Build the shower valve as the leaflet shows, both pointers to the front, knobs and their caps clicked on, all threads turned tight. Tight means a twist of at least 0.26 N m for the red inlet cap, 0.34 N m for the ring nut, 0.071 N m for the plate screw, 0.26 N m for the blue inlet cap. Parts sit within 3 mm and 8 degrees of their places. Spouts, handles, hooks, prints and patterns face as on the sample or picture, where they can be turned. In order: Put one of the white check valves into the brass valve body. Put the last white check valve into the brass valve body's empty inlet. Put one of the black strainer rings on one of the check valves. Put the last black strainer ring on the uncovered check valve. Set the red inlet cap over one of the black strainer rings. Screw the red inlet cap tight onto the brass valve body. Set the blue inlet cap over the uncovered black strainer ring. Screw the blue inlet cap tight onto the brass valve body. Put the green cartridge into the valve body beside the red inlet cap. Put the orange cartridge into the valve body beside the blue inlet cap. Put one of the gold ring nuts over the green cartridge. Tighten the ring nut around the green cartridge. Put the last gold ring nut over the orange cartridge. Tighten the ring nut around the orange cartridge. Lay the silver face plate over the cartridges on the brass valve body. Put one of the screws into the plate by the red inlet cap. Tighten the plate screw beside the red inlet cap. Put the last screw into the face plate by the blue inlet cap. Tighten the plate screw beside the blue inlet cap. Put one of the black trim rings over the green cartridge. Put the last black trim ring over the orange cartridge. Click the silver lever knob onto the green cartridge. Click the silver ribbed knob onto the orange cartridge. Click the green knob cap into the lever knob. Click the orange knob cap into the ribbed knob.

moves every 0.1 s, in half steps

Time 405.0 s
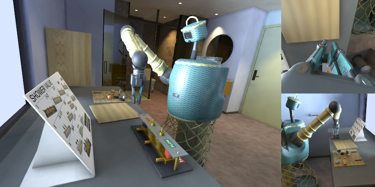C514 R496555445501600498600500509014e468452553

R448504612502534499500e490490613
R448504612503534501500e495494614
R448504612503536501500e498498614
R448504612503536501500e501502617
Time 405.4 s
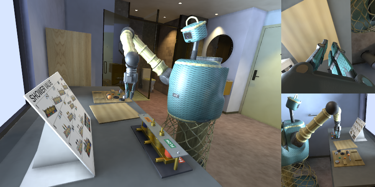C514 R485556467501600498599499486014e467451579

R448504612503534501500e504508618
R448504614503534501500e507514621
R447504615502534499500e513518623
R446504613503534501500e516524621
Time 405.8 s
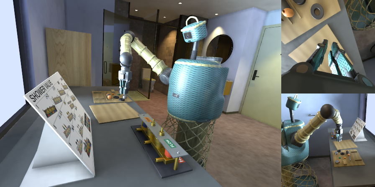C514 R472558495501600498591498458014e468454607

R446504613503536501540e520534619
R447506610503536501540e522542618
R449512609503534501540e524548613
R452528599503534501530e520552597
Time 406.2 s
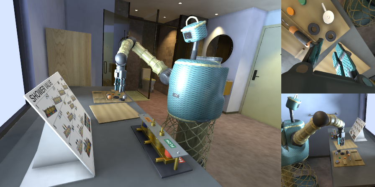C514 R461560520501600498576498435053e472464634

R459542584503536501500e515552577
R471550559503534501500e507536546
R483552535503534501500e500520518
R493542517504528503500e496506500
